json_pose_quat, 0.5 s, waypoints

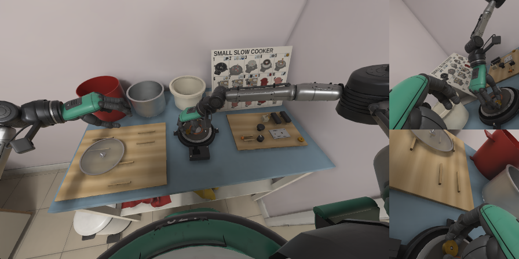R 456 -44 51, 0 0 -100, 40 92 -1, 17, tips 13 31 124, 23 62 126, 7 64 125, -10 43 56, -22 41 51. L 426 175 197, 20 -55 -81, -27 77 -58, 46, tips 15 -16 125, 24 -77 125, 6 -77 125, -10 -40 66, -21 -39 60. Base. Head -9 48. Camera 102 -12 512, 61 -10 -79, -16 -99 1
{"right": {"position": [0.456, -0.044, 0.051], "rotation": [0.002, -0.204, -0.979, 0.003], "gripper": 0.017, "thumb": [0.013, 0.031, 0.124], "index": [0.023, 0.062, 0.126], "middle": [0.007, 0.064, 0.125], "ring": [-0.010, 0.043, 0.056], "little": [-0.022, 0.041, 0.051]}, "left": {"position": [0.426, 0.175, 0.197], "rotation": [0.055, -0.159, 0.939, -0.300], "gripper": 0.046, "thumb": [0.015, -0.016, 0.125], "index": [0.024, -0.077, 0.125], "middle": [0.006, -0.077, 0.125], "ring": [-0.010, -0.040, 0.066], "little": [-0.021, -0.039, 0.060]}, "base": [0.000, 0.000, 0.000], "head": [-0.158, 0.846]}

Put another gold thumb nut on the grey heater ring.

{"right": {"position": [0.455, -0.045, 0.050], "rotation": [-0.001, -0.545, -0.839, 0.002], "gripper": 0.002, "thumb": [0.017, 0.044, 0.120], "index": [0.022, 0.052, 0.122], "middle": [0.007, 0.057, 0.122], "little": [-0.021, 0.041, 0.051]}, "left": {"rotation": [0.055, -0.160, 0.939, -0.300], "middle": [0.006, -0.076, 0.125]}}
